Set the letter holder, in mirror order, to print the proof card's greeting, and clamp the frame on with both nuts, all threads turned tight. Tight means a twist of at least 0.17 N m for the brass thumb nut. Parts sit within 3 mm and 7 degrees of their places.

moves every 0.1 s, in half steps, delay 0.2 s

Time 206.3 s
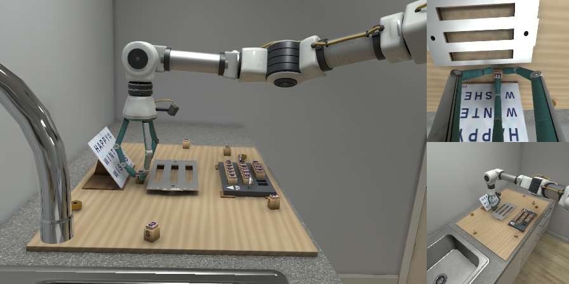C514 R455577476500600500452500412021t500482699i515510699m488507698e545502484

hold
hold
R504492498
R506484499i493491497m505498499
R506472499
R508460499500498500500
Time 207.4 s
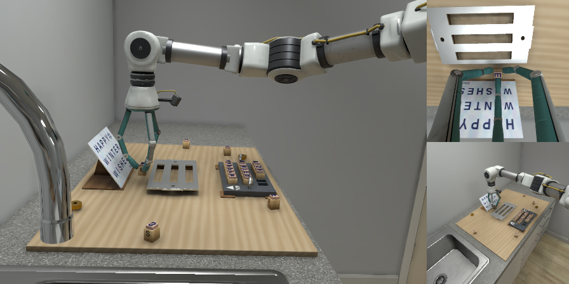C514 R458569476500600500458500409021t500481699i516510699m488507698e549499490

R627484506500428500500t500509497i491489496m506496497
R639490502498422499500t500510497i489489495m507495497
R644492499500418497500t500511497i487489495
R646494497498418496500
R646496500498418496500
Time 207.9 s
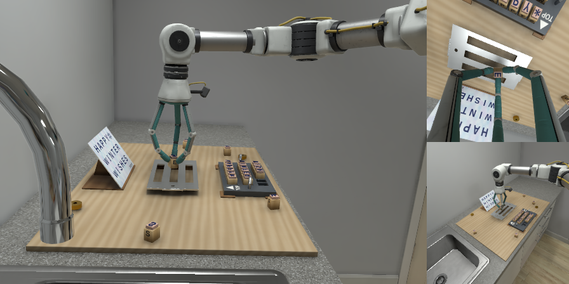C514 R478565478499600501497501400021t500481699i516509699m489507697e564483506

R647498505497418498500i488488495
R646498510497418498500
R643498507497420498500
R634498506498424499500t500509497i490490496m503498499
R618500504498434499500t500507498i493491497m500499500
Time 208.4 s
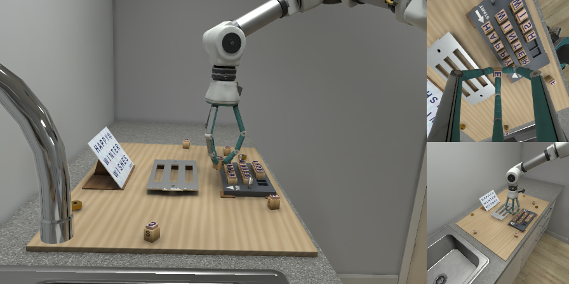C514 R511565478500600501559501419020t500482699i516509699m490506697e582442509

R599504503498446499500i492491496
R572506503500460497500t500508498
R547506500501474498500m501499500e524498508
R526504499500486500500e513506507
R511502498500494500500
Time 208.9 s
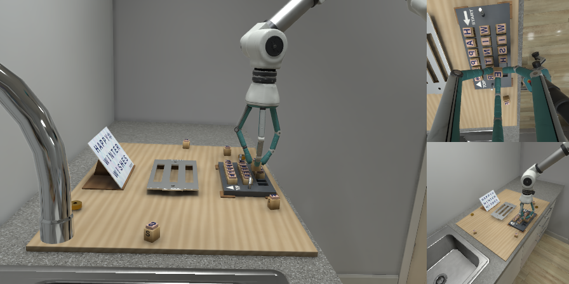C514 R532566479500600500587500450020t500481699i516509699m489506698e592433509

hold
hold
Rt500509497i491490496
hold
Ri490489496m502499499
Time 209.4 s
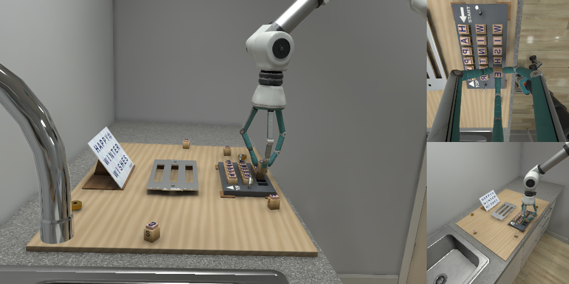C514 R534567480500600500589500454021t500481699i516509699m489507698e593434510

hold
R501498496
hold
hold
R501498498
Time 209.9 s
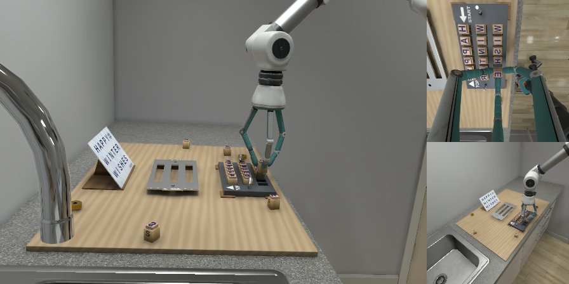C514 R534567479500600500589500454020t500482699i516509699m489507698e593434510

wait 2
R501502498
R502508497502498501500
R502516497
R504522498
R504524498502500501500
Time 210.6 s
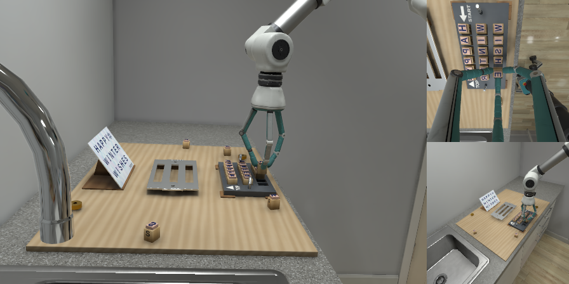C514 R533568479500600501589501455020t500482699i516509699m489507698e592435510

R504524498502500504500
R504520498500500507500
R505516496500500507500
R506512499500500507500
R506508499500500507500
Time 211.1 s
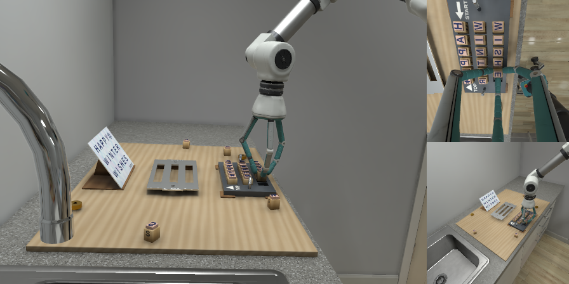C514 R534573479497600501589503455020t500482699i516509699m489507698e590436510

hold
hold
R502498497
hold
hold
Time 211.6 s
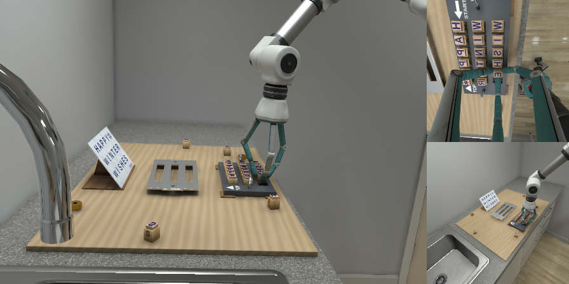C514 R534574479494600501589506455020t500482699i516509699m489507698e591436510

Rt500505499i495494498m501499500
Rt500499500i500500501m501500500
Ri501500500m499501500
Rt500498500i501500500m498501500
Ri501500499
Rm498501500
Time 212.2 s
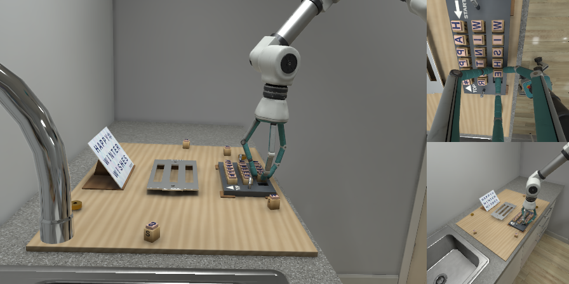C514 R534574479494600501589506455024t500480699i518511700m488508698e591436510

hold
hold
hold
hold
R501494498
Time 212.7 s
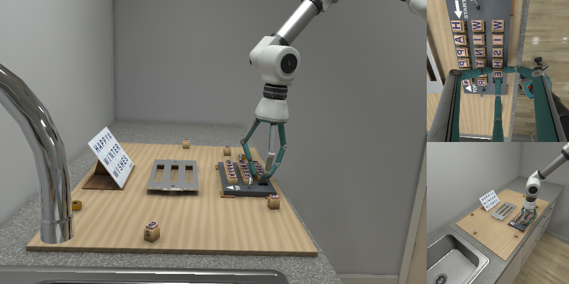C514 R534574479494600501589506455026t500479699i518511699m486508698e591436510

R501488498
R501478498t500497500i502501500m498501500
R502468497i503502500m495503500
R501462496m494503501
R499458494502498501500t500499500m495502501
R492464484500494500500m497501501
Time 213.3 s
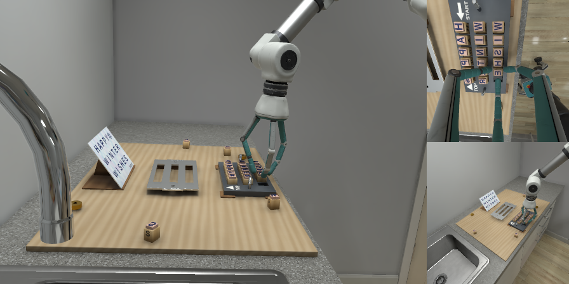C514 R534571479494600501589506455032t500476699i520512699m483510698e593433509

R481472471501490498500m498501501
R464482451501482498500
R446492431501474498500
R431496411501466498500
R421498398501460498500
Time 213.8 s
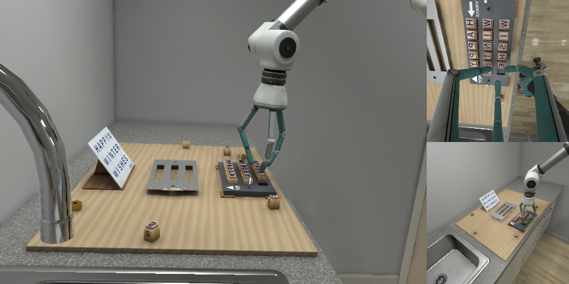C514 R531565476494600501591506459036t500476699i521512699m479512699e592433509

R415498389502458497500e409624506
R413498388502456497500e412658505
R412498387501456498500
R412498387501456498500
R412498387501456498500
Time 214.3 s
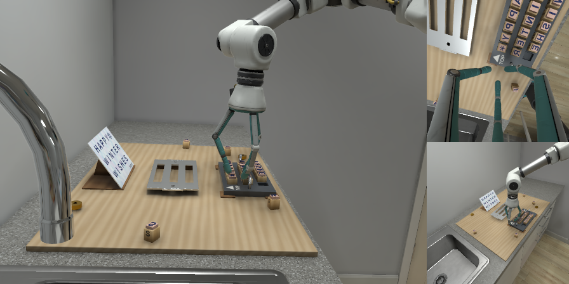C514 R515565455496600501599504486036t500476699i521512699m479512699e575453510

R413498385501456498500
R413498385501456498500
R414496383501456498500
R416498385501456498500
R419498387501456498500
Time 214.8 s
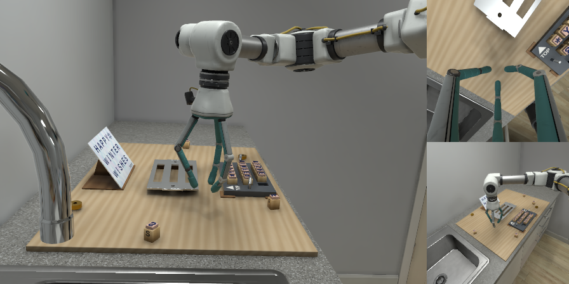C514 R494566430498600500598502521036t500476699i521512699m479512699e553502493

R426504397503460500500
R436512411502466501500
R451516432502474501500
R467518454499482502500
R482514474499488502500
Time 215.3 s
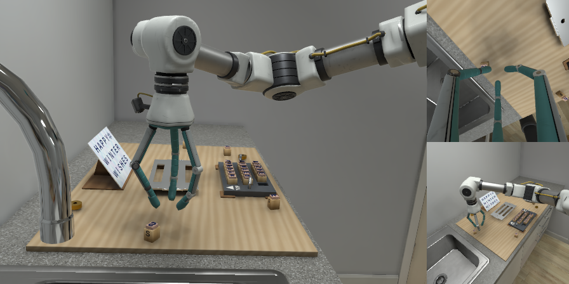C514 R478567409501600500588499548036t500476699i521512699m479512700e539510470

R492506487
hold
hold
R503498500
hold
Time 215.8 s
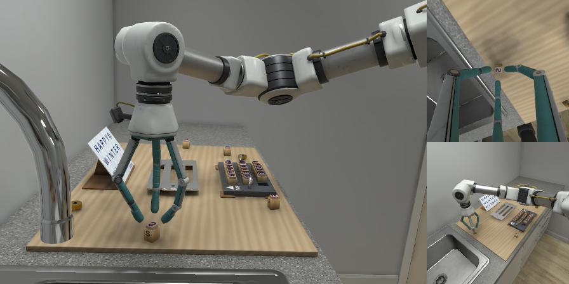C514 R474569404500600500584500554036t500476699i521512699m479512700e537511466

hold
hold
R504496501
hold
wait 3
R503504500500504500500
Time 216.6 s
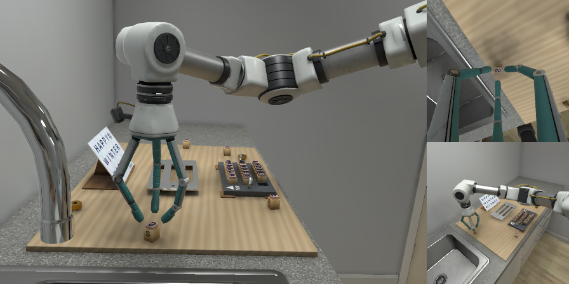C514 R474569404500600500584500554036t500476699i521512699m479512700e537511466

R504510501500508500500
R504520501500510500500
R503524500500510500500
R503526500
R504524498t500502500i499499500m502499500
R504518498t500507500i494496500m504498500
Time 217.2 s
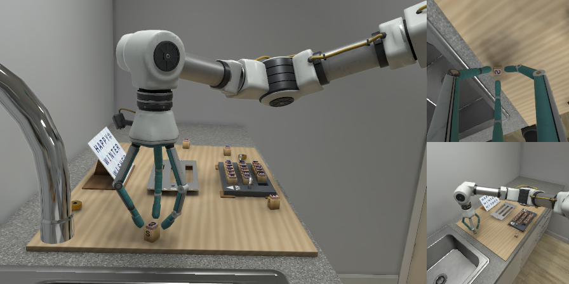C514 R474574405500600500587500549036t500476699i521512699m479512699e538513466

R503512500t500509500i492495500m504498500
Rt500504500i497498500m504498500
R503502500t500498500i502500500m504497500
Ri502500500m504497500
Rt500505499i495496499m503498499
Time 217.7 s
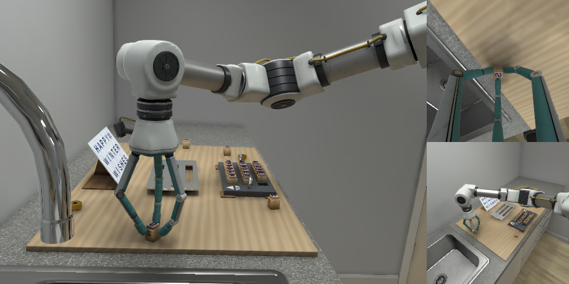C514 R474577405500600500587500548026t500481699i518511699m484509699e538514466

Rt500510498i488493497m507496497
Rt500513496i485491495m511494495
Ri486490495
Rt500509498i489490496m507496498
Rt500506498i491490496m505498498
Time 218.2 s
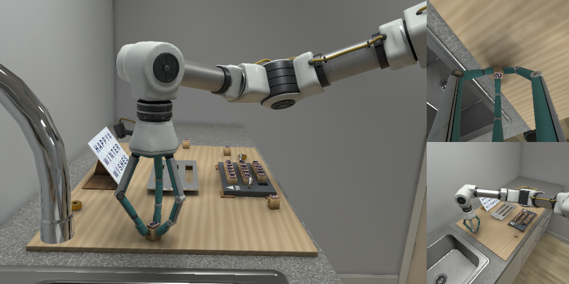C514 R474577405500600500587500548020t500483699i515511699m488507698e538514466

hold
Rt500507498i491491496
hold
R503492500
R503486500
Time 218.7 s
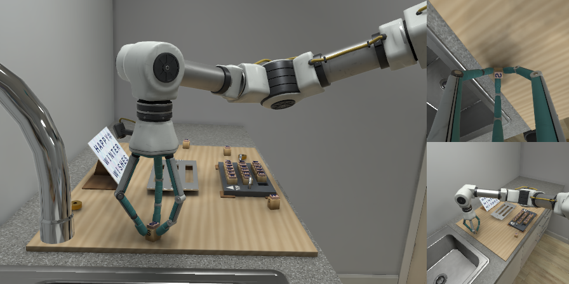C514 R474577405500600500587500549021t500482699i516510699m488507698e538514466

R504472501m504498499
R506458502500502500500
R515446511502506501500
R527440524502512501500i492490497
R545438547500520500500
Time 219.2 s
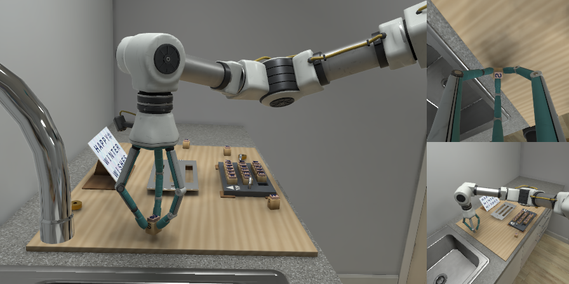C514 R474573405500600500588500548021t500482699i516511699m488507698e538513467

R566442570500528500500
R581454589500536500500e559472602
R594468603500542500500
R601480610500546497500t500509497i489490495m505498498
R604488615500548497500t500508498i491491496m504499499
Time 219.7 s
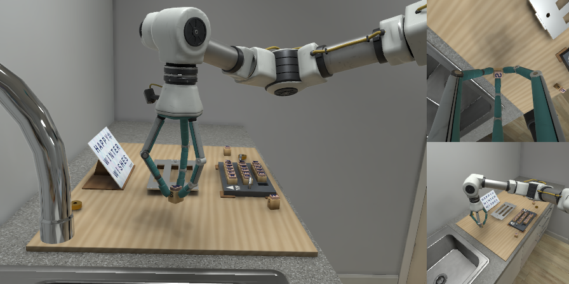C514 R487561420499600500596501529021t500482699i517510700m488507698e547506484

R604492612500546497500t500509498i489490496m505498499
R600494604501544498500t500510497i488489495m506497498
R596494599501542498500t500511497i486488494m508496497e592274571
R596494599501544498500
R597496608498546499500
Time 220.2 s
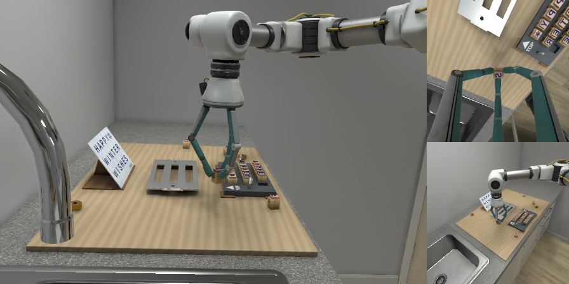C514 R505560441499600500600501499020t500483699i516510699m489507698e563485505

R603500614498548499500i487488495m507496498
R599506612500546500500
R587518598500542500500t500508498i490490496m503498499
R571526579500534500500t500507498i491490496m502499499
R550530556500524500500
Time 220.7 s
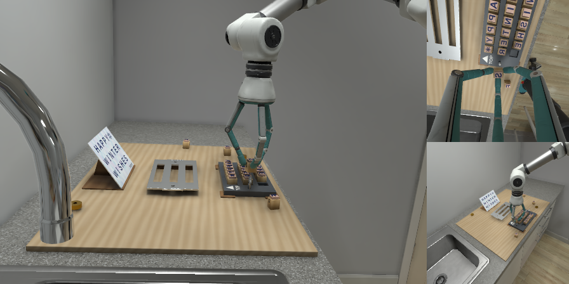C514 R525561463500600501595500468020t500483699i516510699m489507698e583443510

R535524537500516500500
R519514519t500508498
hold
hold
hold
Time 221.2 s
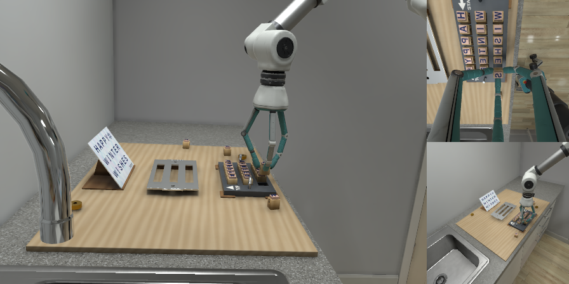C514 R534566473500600500589500454021t500482699i516510699m488507698e591434509

hold
hold
R501498496
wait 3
R501504498
R500510497501498498500
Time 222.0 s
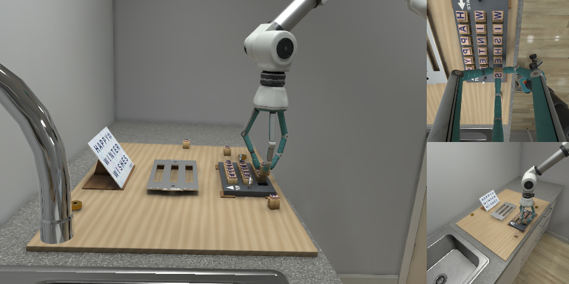C514 R534566473500600500589500454021t500482699i516510699m488507698e590434509

R500518497
R500524497
R504526498500498503500
R506524499
R507520497500500507500
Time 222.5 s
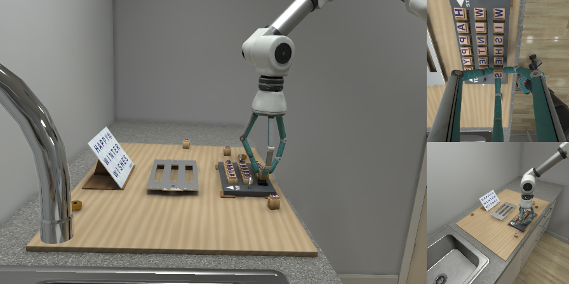C514 R533571473500600501589500455021t500482699i516510699m488507698e588437510

R507518497500500507500
R505514496501500508500
R504508498500500507500
R504504498i490490496m502499500
hold
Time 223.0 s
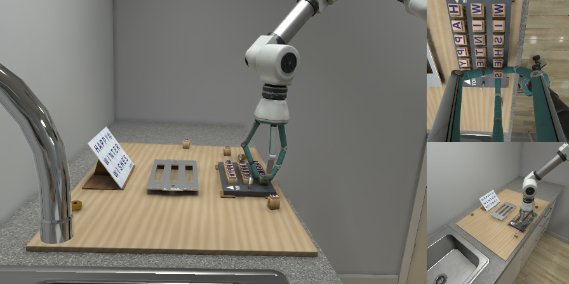C514 R534574473496600501589504455021t500482699i517510699m488507698e587438510

hold
hold
Rt500504499i495495498m501499500
Rt500499500i500500501m500500499
Ri501500500m499501500
Rt500499500i501500500m498501500
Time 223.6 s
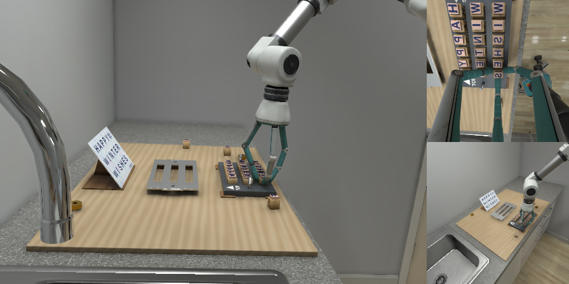C514 R534575473495600500589505455022t500482699i517511700m488507699e588438510

Rt500498500i502501499m498501500
Rt500497500m497502500
Ri502501500m498501500
Rt500499500i500499500m496502501
Ri500499500m497502501
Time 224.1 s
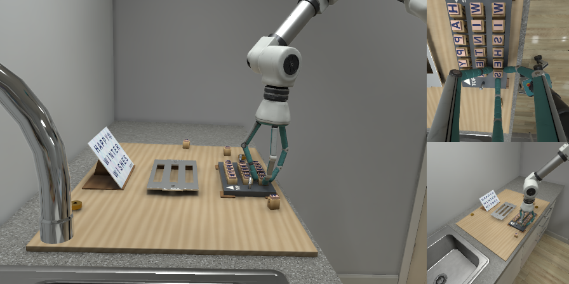C514 R534575473495600500589505455028t500478699i519512699m485509698e588438510

Rm497502501
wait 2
R501492498
R502486497
R502478497t500494500i505503500m495503500
R502470497t500489500i509506500m490506500e519492501
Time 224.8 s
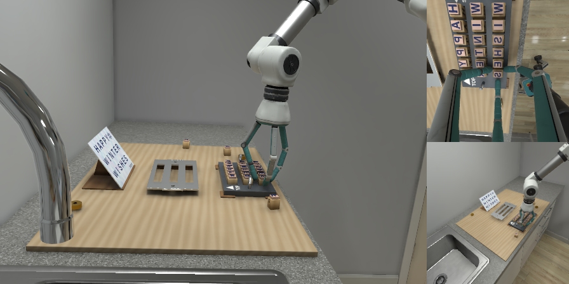C514 R534574473495600500589505455032t500478699i520511699m481511700e588437510

R500464500t500485500i513508500m486508500
R496462502500504500500t500484500i514508500m485508500
R483468507500510500500t500483500i515508500m485509500
R463478513500520500500t500483500i515509500m485509500
R438488524498532499500t500484500i515509500m485509500
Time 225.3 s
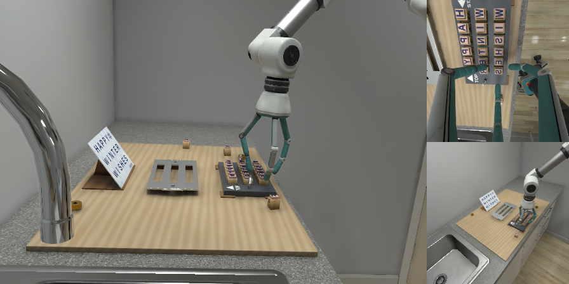C514 R533569473495600500589505455065t500461700i533519700m467519700e591435509

R413494535497544498500t500484500i515509500m485508500
R391496545497556498500t500484500i515508500m485508500
R376498551497562498500t500483500i515508500m485508500
R368498555500566497500t500483500i515508500m485509500
R364498555500568497500t500487500i512507500m488507500
